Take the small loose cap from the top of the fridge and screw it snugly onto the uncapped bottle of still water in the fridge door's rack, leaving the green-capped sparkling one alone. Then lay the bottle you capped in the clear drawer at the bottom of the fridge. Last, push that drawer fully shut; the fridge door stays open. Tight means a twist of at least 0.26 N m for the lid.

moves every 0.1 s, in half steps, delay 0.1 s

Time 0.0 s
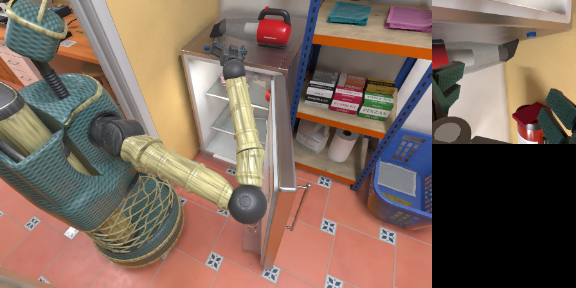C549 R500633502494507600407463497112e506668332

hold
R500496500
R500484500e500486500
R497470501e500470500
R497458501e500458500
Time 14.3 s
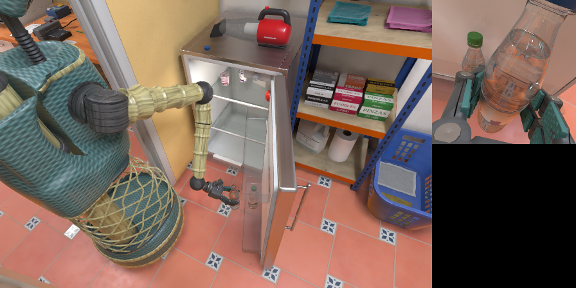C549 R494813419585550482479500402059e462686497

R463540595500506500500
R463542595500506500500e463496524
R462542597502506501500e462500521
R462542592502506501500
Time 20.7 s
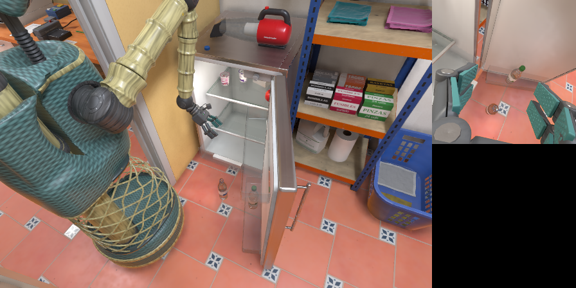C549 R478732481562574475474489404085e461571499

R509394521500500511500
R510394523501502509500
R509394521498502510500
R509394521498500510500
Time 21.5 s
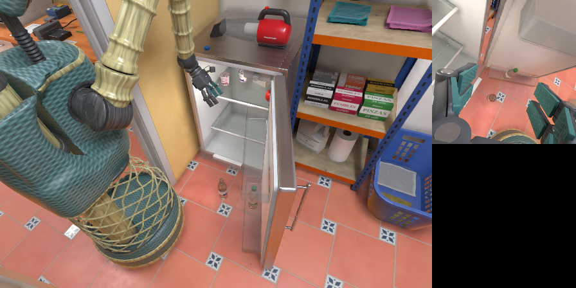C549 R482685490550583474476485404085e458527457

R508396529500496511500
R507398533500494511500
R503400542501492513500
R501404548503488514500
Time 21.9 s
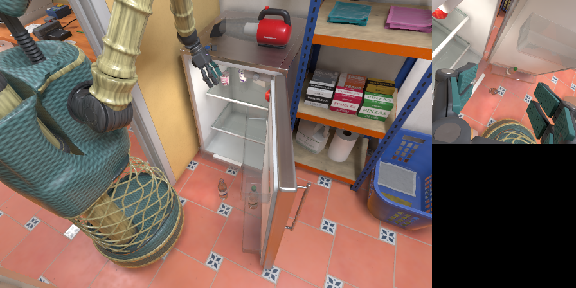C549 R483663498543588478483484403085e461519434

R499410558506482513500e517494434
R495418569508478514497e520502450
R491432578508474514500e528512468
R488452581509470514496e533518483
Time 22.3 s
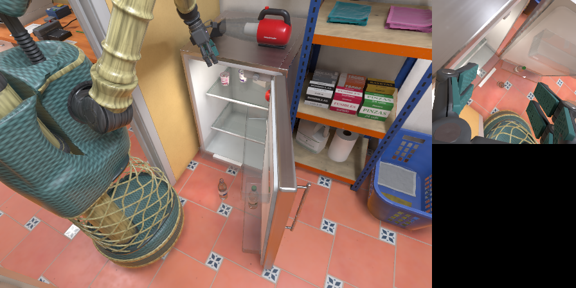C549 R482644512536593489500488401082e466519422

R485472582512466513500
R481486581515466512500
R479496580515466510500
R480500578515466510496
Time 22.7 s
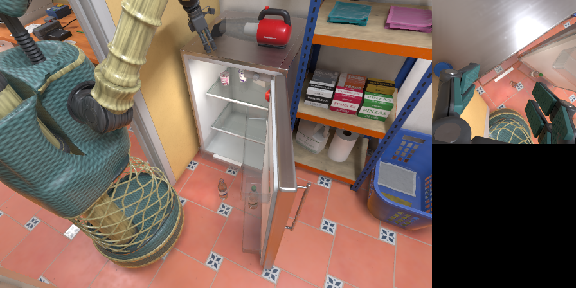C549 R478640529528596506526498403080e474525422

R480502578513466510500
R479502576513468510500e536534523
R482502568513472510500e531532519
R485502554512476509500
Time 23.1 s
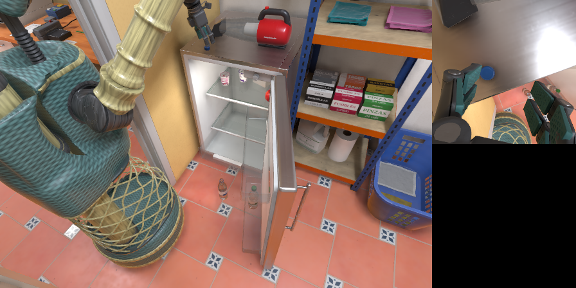C549 R473639545518596520548510413076e481532426

R489504539509482506500
R492504525506490502500
R495502513504496501500
hold
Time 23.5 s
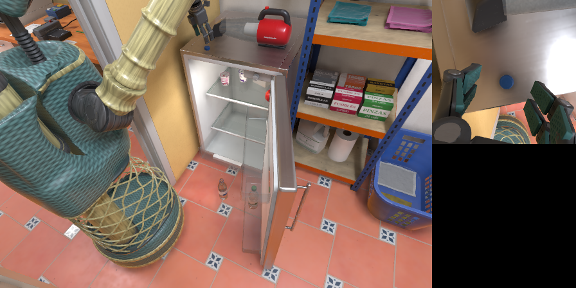C549 R472639551513596526555515418076e485536428

hold
hold
hold
hold
R500502500
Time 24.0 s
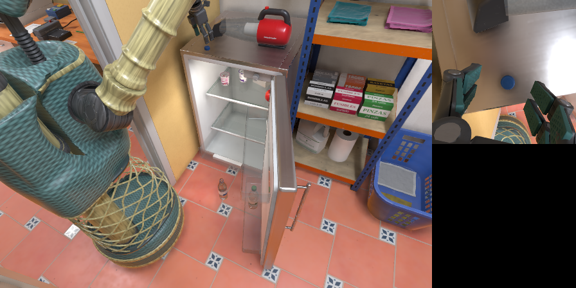C549 R472640551513596526555515418076e485536428

hold
hold
hold
R497502501497498501497
R499506502493498502491
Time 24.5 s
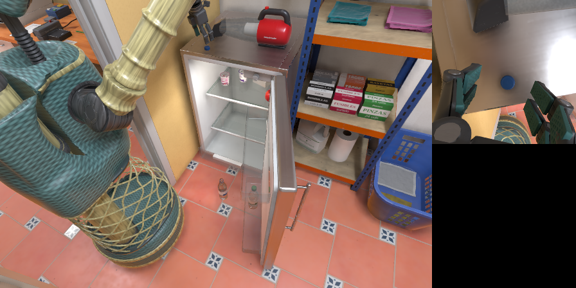C549 R472640551512596525556514418069e485536428

R502512501487500506500
R504516501484500509491
R507524505479500511500
R505530504473500513495
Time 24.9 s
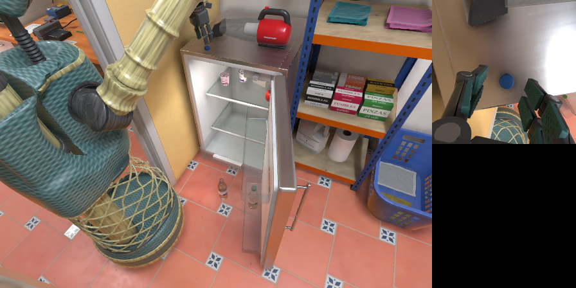C549 R473644551507599514555508417058e488541434

R503536503476500512500
R503536503482500508500e503522542
R502530501490500505500
R499520502
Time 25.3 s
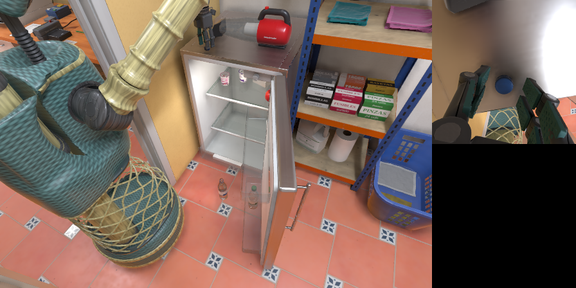C549 R474651552500600500555500416053e489546443

R498512499
R499508497
hold
hold
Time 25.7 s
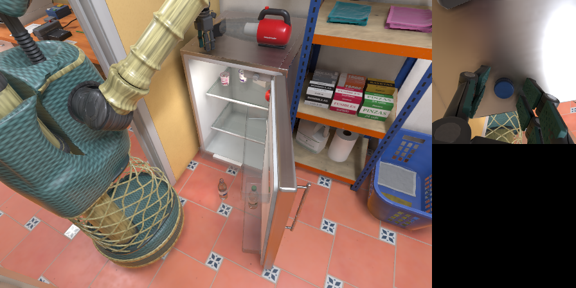C549 R474654552500600500555500416053e490547443

hold
hold
hold
R500498500
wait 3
R502502501
R502504501500500500460
R501502503500500500460
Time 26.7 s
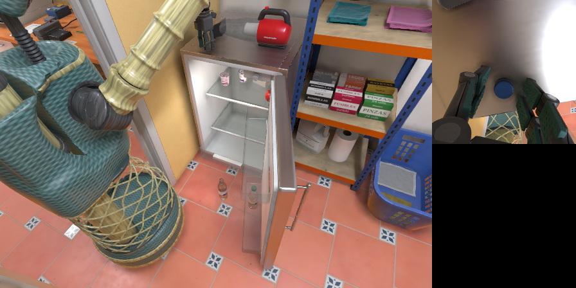C549 R474654552500600500555500416053e490548443

R499500502501500498460
R498500499501500498470
R498498499
R500492496503500499500
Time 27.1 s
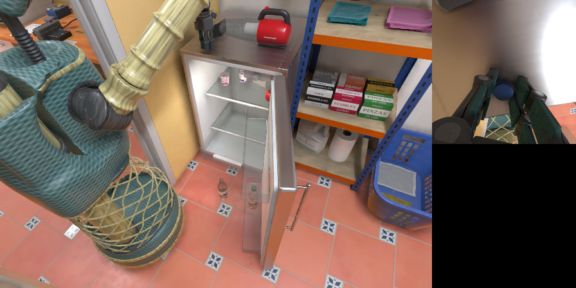C549 R474654552500600500555500416028e489547444

R495480490505500498500
R489462479509500495500
R483448466511500494500
R476448439510498495500e490460421
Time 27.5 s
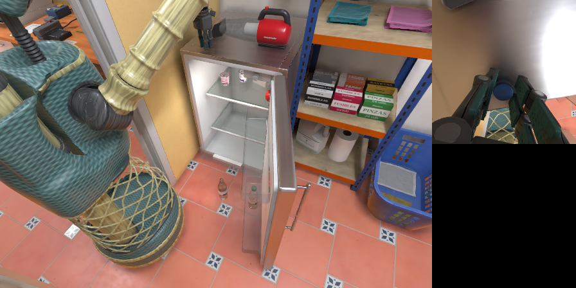C549 R473648549503600505555502416028e489542435

R470458417506496496500
R469472404501494498500
R472490401496494500500
R481526407493494502500e513502434
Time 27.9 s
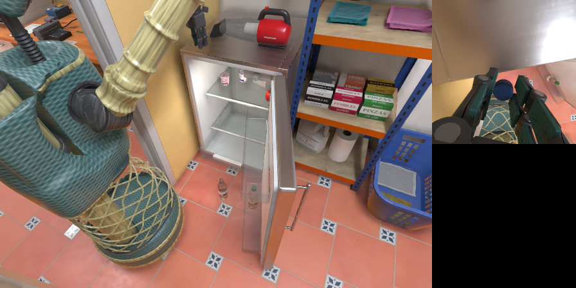C549 R466640531506599510558505419028e489537415

R490558417493494502500e515510456
R498582433493496502500
R506594446493498502500
R512600458494498500500
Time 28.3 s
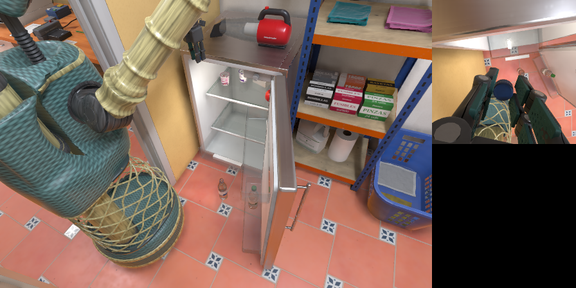C549 R464654514504600506561502421028e493541409

R514600465494498500500e520526525
R512602468494498500500e519528533
R513602473496498500500e521532538
R516604476496498500500e522536543
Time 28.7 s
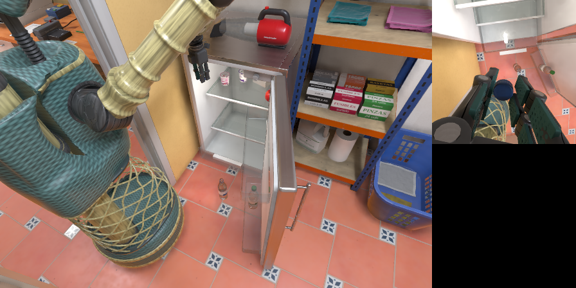C549 R467676506504600501562498422028e498548416

R518604477496498500500e521540545
R517604479496500500500e520544547
R517602479496500500500e522546549
R517602479496498500500e521550551
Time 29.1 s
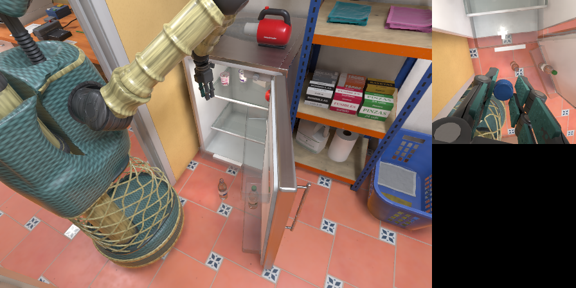C549 R471700501503600497562496422028e503558426

R515604478496498500500
R515602478496500500500
R518602477496498500500
R517602479496498500500
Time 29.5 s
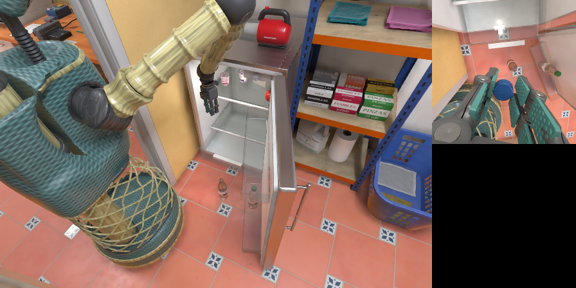C549 R475723496502600493563493423028e508571437

R516600481
R514586482498500499500
R510568485498498499500
R508546490498498499500
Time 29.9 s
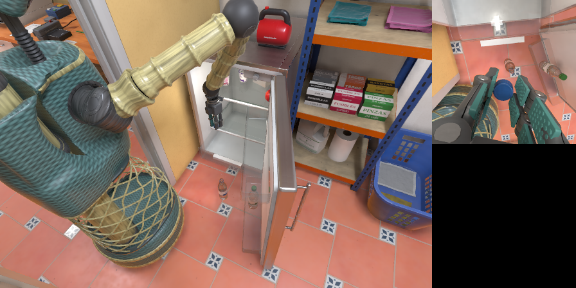C549 R478743492502600490564491424028e510584446

R505528493
R501512496
hold
hold
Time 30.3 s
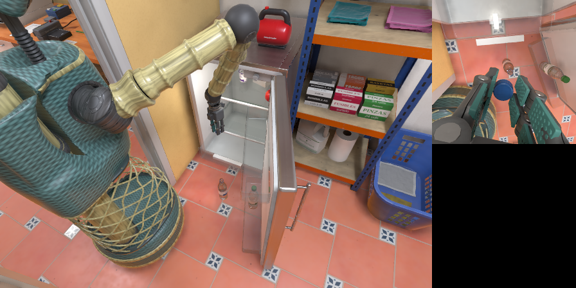C549 R479749491502599490565491424028e511587447

hold
R498502499
R498512495497500501500e497504512
R496524488497498503500e493508523
R494532483497498503500e490512531
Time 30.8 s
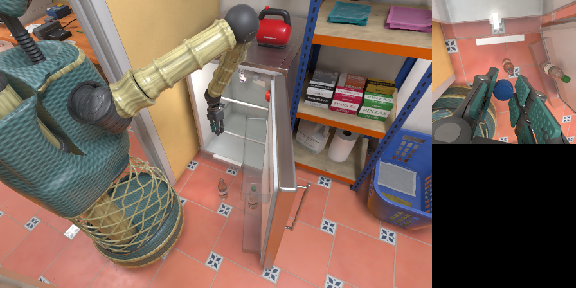C549 R479751490502599489565490424028e510588450

R492538477497496503500e487514540
R491544475496496505500e483516549
R491546475496496505500e478518556
R491546475494496504500e474520561
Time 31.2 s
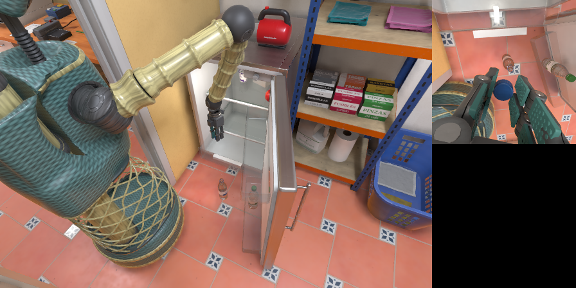C549 R477760485499599486567490426028e506592460

R492546477494498504500e467522567
R492548476494498504500e464524570
R491548475494496504500e458528574
R491548475494496504500e456534573
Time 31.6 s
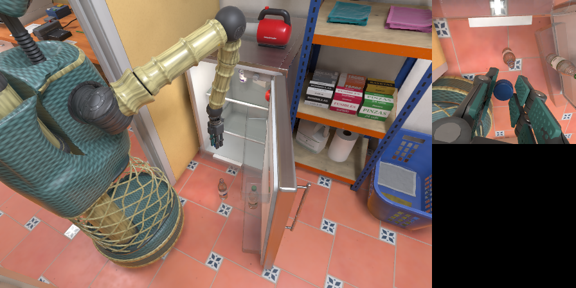C549 R476770479496598482569489428028e499597475

R491554473493496506500e454542574
R492560471493494506500e459556566
R494564472493494506500e470564550
R494566472493494506500e480572535
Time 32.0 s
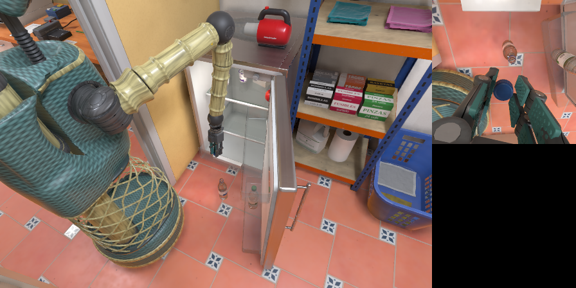C549 R474783473492597476572489432028e491609489

R493566474493494506500e489574522
R492564476491494505500e492572516
R494560478491492505500e490566515
R497554481494492504500
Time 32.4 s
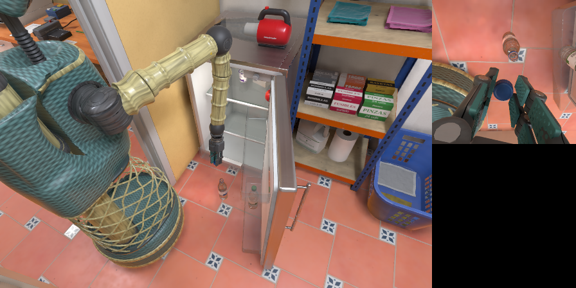C549 R472798467489595470576488436028e489625492

R497546486495494502500e489548511
R496540488497496503500e487544512
R497530492497496503500e487536510
R498520493497496503500e494524504
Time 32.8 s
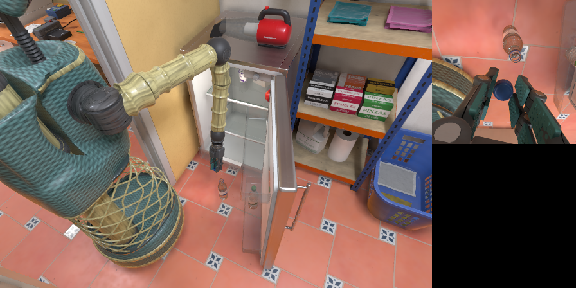C549 R472808464488593466579488440028e488635493

R501510496e497514501
R499504497e497504503
Re500500500
hold
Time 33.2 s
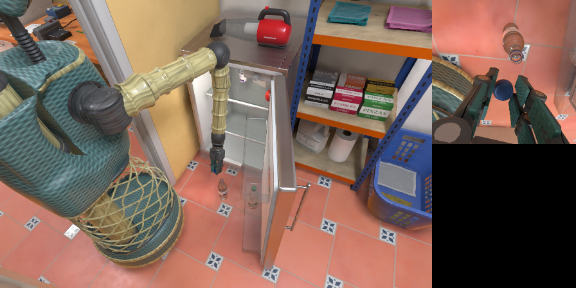C549 R472810464487593465580489441028e487636494

hold
R502502501503500499500
R506504500506502496500e500500500
R514508501511504494500
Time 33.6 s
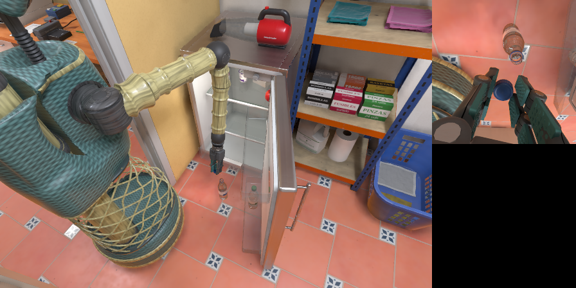C549 R472810464488593466580489441028e487636494

R521514502516506493500
R526520504523508492500
R533522504528508489500
R535526505529508488500
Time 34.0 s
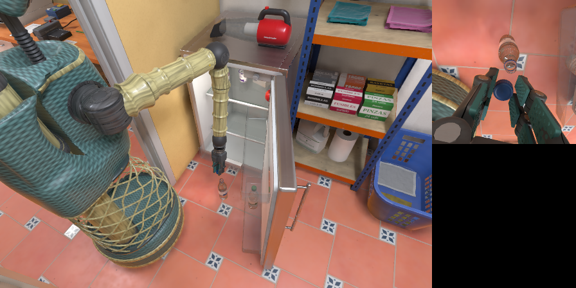C549 R477814464492598480576493435028e484639497

R535530505529508488500
R528536505521508489500
R518536503514504491500e477548510
R508530501509502495500e489536502
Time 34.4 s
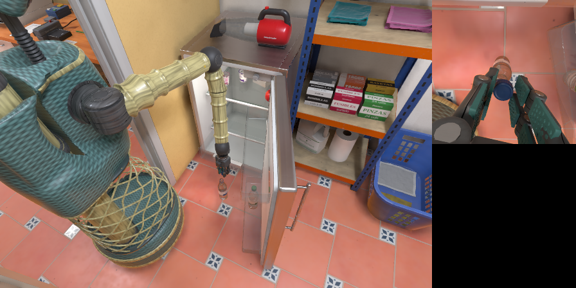C549 R484821465499600498572499431028e477649501

R502520501e494522500
hold
R498502499
hold
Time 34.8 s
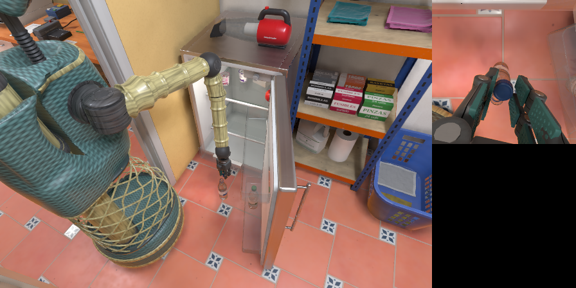C549 R484824465500600500572500430028e476652501

R500500500
hold
R497500497
R494500493
R487500489
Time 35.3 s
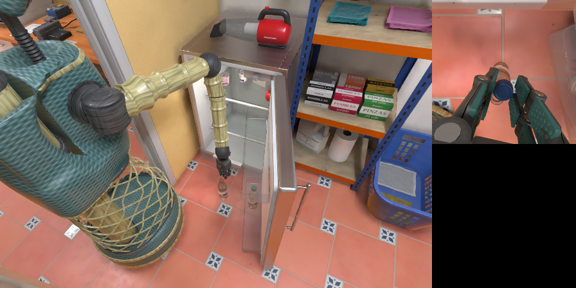C549 R484825465500600500572500430028e476652501

R482500485
R478502480
R478506480
R484508487
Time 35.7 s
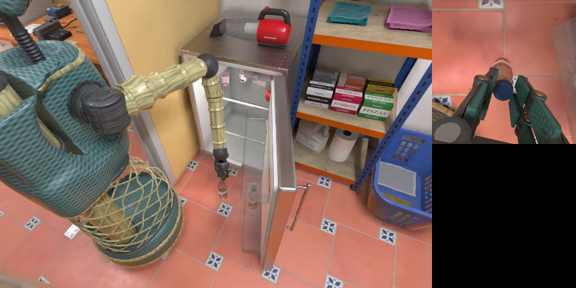C549 R480825461500600500572500430028e472655503

R490510492
R497508497
hold
R500502500
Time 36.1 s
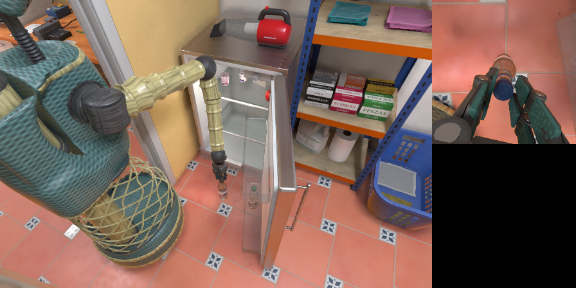C549 R478827460500600500572500430028e470657504

hold
R500500500
hold
hold
hold
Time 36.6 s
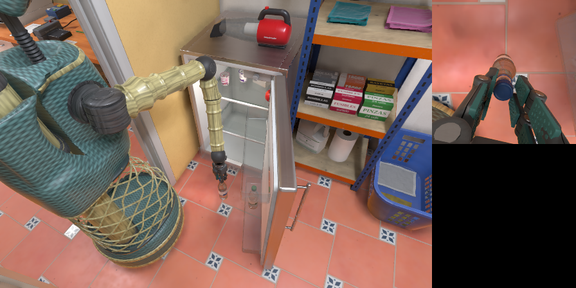C549 R478827460500600500572500430028e470657504

R501502503e509500495
R501506503
R500508500
R500508500
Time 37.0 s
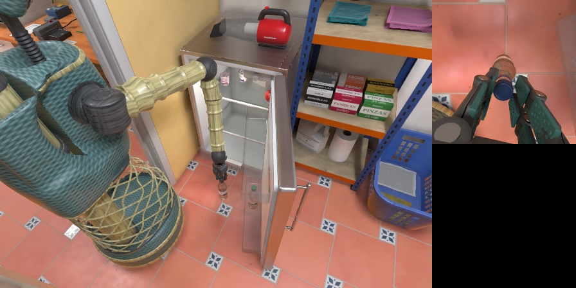C549 R478828460500600500572500430028e471658503

R500508500
R500508500
R498508499
R498508499
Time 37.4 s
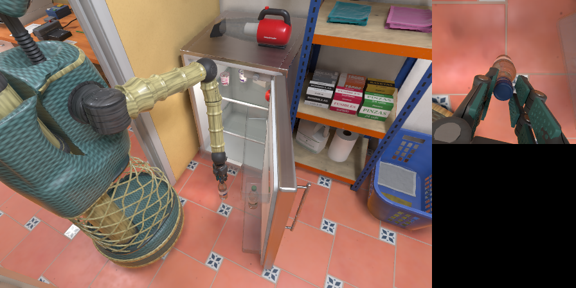C549 R478830460500600500572500430028e471660503

R500500500
hold
hold
hold
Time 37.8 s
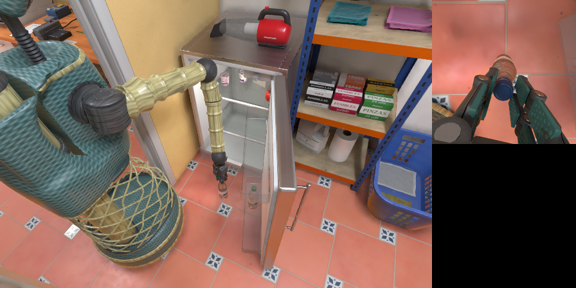C549 R478830460500600500572500430028e471660503

hold
hold
R498500499
R498506499
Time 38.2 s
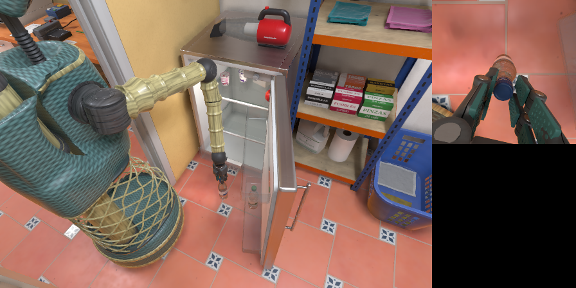C549 R478830460500600500572500430028e471660503

R498512499500506500500
R498518499500532500500
R498522499500558500500
R498526499500570500500
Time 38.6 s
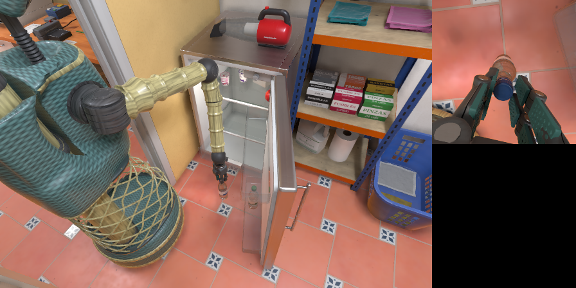C549 R478830460501600500554499416028e475659500

R498526499500572500500
R498528499502572501500
R498528499502572501500
R498528499502572501500
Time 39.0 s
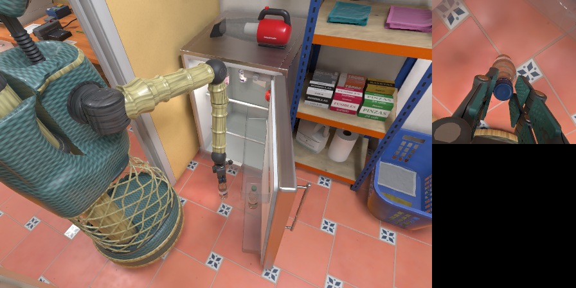C549 R479830460500600499503499400028e485656491

R499528502500572500500
R499528502499572502500
R500528500499572502500
R500528500501572503500
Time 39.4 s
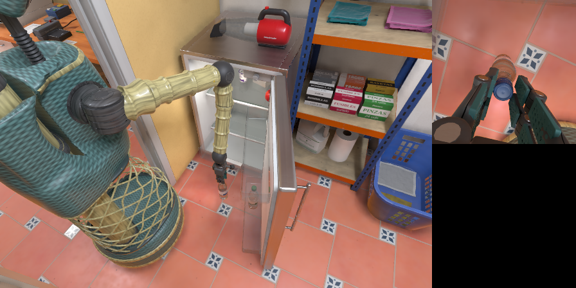C549 R479830460499600499452498412028e492655484

R502528501499572502500
R502528501499572502500
R502528501499572502500
R500528500501572503500
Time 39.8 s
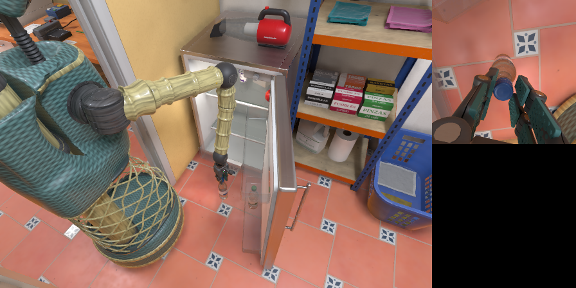C549 R479830459497600499414497449028e495655481

R500528500501572503500
R500528500499572502500
R500526500499572504500
R500526500499572504500
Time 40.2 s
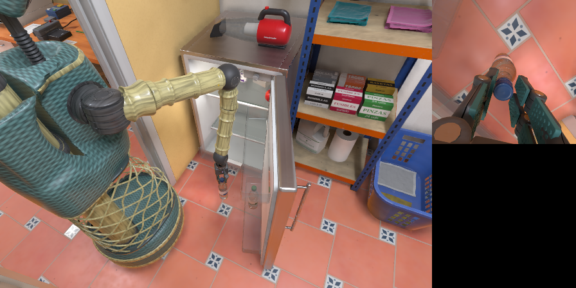C549 R479830459496600501400496500028e498655477

R500528500499572504500
R500528500500572504500
R500528500500572506500
R499528502500572506500
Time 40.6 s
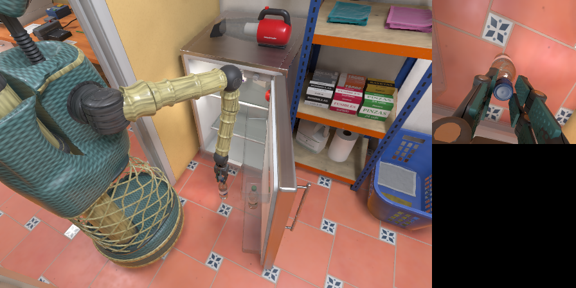C549 R479830459496600503414495551028e500655474

R497528501498572506500
R497528501499572504500
R499528502500572504500
R499528502500572506500
